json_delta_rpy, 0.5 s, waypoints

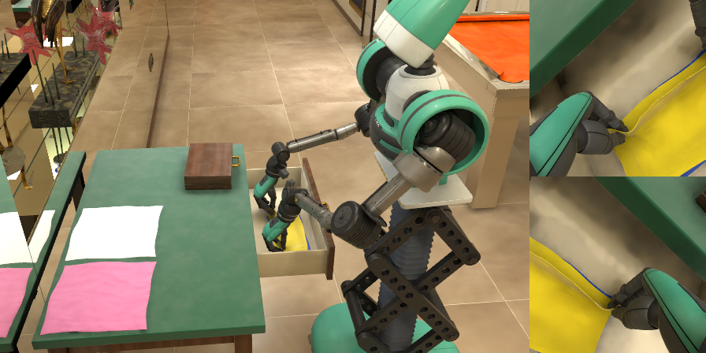R 356 -309 686, -34 3 -94, 94 10 -33, 0, tips 13 48 123, 22 52 126, 3 48 125, -12 50 122, -28 52 110. L 347 -107 687, -33 -4 -94, -94 11 33, 0, tips 12 -44 124, 22 -51 126, 3 -53 126, -13 -50 121, -28 -52 109. Base. Camera 530 1249 1806, -8 -84 -53, -100 9 0

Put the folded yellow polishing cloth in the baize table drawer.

{"right": {"position": {"x": 8.9, "y": -0.4, "z": 9.4}, "grip": 0.15, "thumb": {"thumb_x": 2.9, "thumb_y": -16.5, "thumb_z": 1.5}, "index": {"index_x": -1.9, "index_y": 7.6, "index_z": -0.8}, "middle": {"middle_x": 1.1, "middle_y": 11.7, "middle_z": 0.5}, "ring": {"ring_x": 0.0, "ring_y": 10.7, "ring_z": -0.2}, "little": {"little_x": 0.0, "little_y": 9.8, "little_z": 0.0}}, "left": {"position": {"x": 13.3, "y": -0.5, "z": 9.7}, "rotation": {"roll": -0.1, "pitch": 0.0, "yaw": 0.0}, "grip": 0.14, "thumb": {"thumb_x": 3.9, "thumb_y": 10.2, "thumb_z": 0.0}, "index": {"index_x": -1.7, "index_y": -9.7, "index_z": -1.1}, "middle": {"middle_x": 0.7, "middle_y": -7.1, "middle_z": -1.2}, "ring": {"ring_x": 0.0, "ring_y": -11.0, "ring_z": 0.0}, "little": {"little_x": 0.5, "little_y": -9.9, "little_z": 0.1}}}
